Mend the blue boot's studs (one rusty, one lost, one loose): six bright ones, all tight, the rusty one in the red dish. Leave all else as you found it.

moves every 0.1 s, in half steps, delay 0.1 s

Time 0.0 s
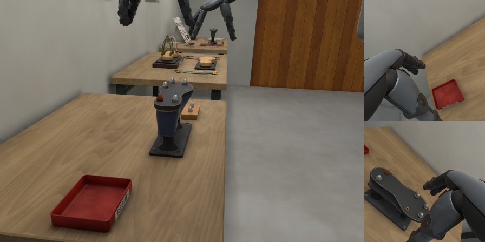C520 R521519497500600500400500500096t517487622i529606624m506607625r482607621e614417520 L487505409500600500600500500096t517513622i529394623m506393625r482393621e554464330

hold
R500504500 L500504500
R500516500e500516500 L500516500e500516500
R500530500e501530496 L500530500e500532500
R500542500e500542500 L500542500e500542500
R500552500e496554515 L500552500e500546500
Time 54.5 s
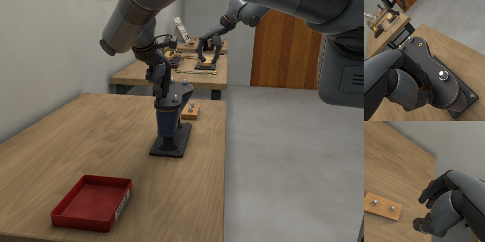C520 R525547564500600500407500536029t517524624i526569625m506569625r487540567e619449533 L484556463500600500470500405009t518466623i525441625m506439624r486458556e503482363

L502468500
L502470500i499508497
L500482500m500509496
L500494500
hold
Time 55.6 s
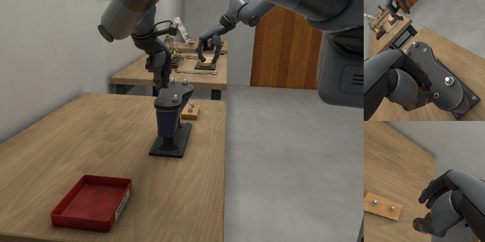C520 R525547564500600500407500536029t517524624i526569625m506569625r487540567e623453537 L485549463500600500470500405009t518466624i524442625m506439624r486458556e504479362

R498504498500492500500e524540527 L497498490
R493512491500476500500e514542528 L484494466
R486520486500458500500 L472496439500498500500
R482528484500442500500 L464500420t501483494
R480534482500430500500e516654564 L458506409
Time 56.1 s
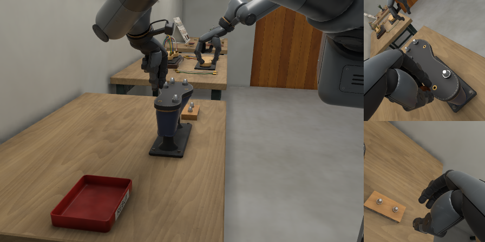C520 R524550562500600500402500519029t517524624i526569625m506569625r487540567e629466545 L481548456500600500470500405009t518466624i524442625m506439624r486458556e506479357

R480538482500422500500e499676555 L455524403498498500500
R477542479500418502500e468658536 L456542405
R475544477500416502500 L453554403
R472542473502416500500 L453558401
R474542471502416500500 L455560403
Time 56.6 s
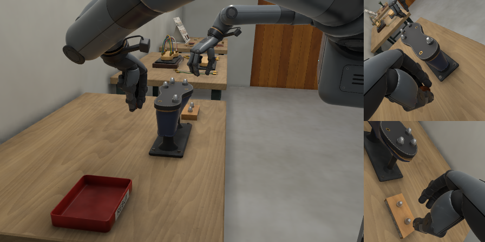C520 R518561557500600499414500449029t517524624i526569625m506569625r487540567e625507558 L470556430500600500471500404009t517466623i524442625m506439624r486458556e512484343

R474544473500416500500 L456558405500498500500
R475544475500418500500 L458558405
R477542477500420500500 L458558409
R481540480500432502500 L464552424
R486536484500448502500 L473544443498498500500
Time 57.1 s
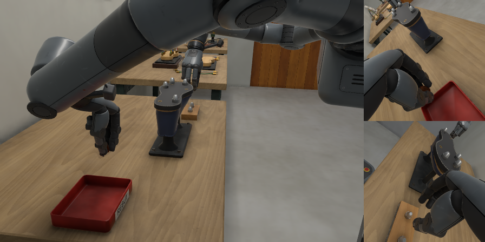C520 R511572549500600499476499403029t517524624i526569625m506569625r487540567e599524555 L458572404500600501472501404009t517466623i524442625m506439624r486458556e515492338

R493530493502468500500 L486534468
R498526498 L496526486t500483495i500507498e493510507
R502516502500498500500 L499514496500500500500e495500507
R502506502500500500500 L500504500e498500502
hold
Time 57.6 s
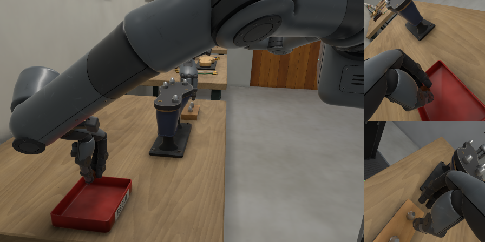C520 R508580547500600500502500400029t517524624i526569625m506569625r487540567e589528551 L454581395500600500473500404009t517466624i524442625m506438624r486458556e514495339

hold
hold
hold
L502512502
L502526502
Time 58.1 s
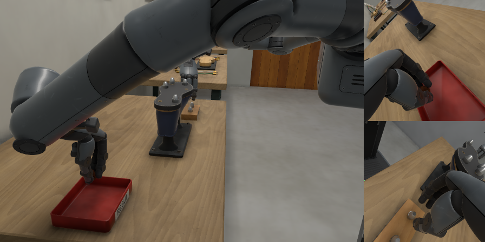C520 R508580547500600500502500400029t517524624i526569625m506569625r487540567e589528551 L454581395500600500473500404009t516466624i524442625m506438624r486458556e514496339

L500542500
L500550498
L500544500
L500530500
L502520500
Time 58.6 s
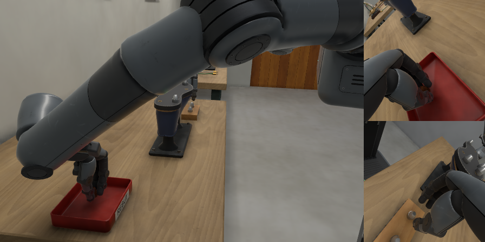C520 R508580547500600500502500400029t517524624i526569625m506569625r487540567e589528551 L454593395500600500473500404009t516466624i524442625m506438624r486458556e512501341

L502512500t501487496i500505498m500508497
L500506500t500496499i500502500m500503499
Lt500501500i500499500m500499500
Lt500501500i500499500m500499500
Lt500502500i500498500m500498500
